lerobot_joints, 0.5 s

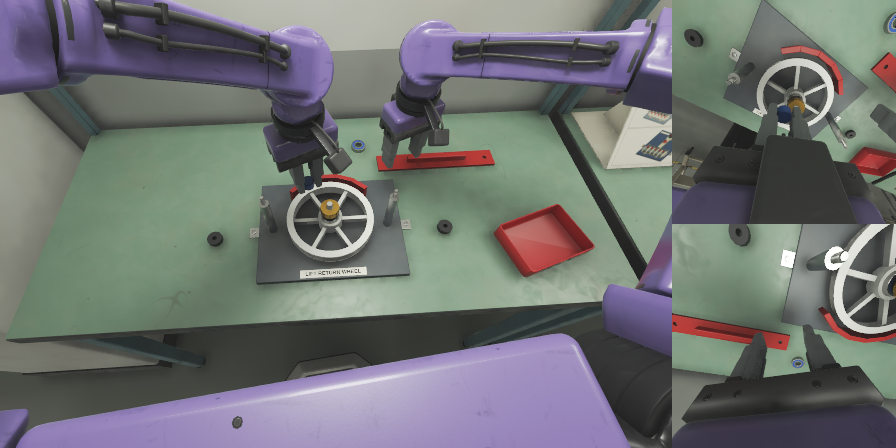R joints 122 42 53 101 -45 -85 56, 512 -206 117, 1 0 -100, -29 96 0, 52. L joints 147 -6 40 97 -3 -64 83, 444 -15 162, 0 0 -100, 29 -96 0, 20. Torso joints 718. Base. Head -9 61. Camera 114 -12 596, 48 -8 -87, -16 -99 0
{"right_j1.pos": 121.7, "right_j2.pos": 42.4, "right_j3.pos": 52.5, "right_j4.pos": 101.2, "right_j5.pos": -44.9, "right_j6.pos": -85.4, "right_j7.pos": 55.6, "right_grip.pos": 56, "left_j1.pos": 146.7, "left_j2.pos": -5.7, "left_j3.pos": 39.6, "left_j4.pos": 97.2, "left_j5.pos": -2.9, "left_j6.pos": -63.9, "left_j7.pos": 83.1, "left_grip.pos": 22, "t1.pos": 718.3, "forward.pos": 0.0, "left.pos": 0.0, "turn_left.pos": 0.0, "pan.pos": -9.1, "tilt.pos": 61.0}

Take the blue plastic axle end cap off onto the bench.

{"right_j1.pos": 135.1, "right_j2.pos": 22.1, "right_j3.pos": 45.4, "right_j4.pos": 108.7, "right_j5.pos": -33.4, "right_j6.pos": -70.4, "right_j7.pos": 125.0, "right_grip.pos": 56, "left_j1.pos": 141.7, "left_j2.pos": 8.8, "left_j3.pos": 25.7, "left_j4.pos": 101.7, "left_j5.pos": -14.4, "left_j6.pos": -57.5, "left_j7.pos": 68.7, "left_grip.pos": 0, "t1.pos": 718.2, "forward.pos": -0.1, "left.pos": 0.0, "turn_left.pos": 0.0, "pan.pos": -9.1, "tilt.pos": 61.0}
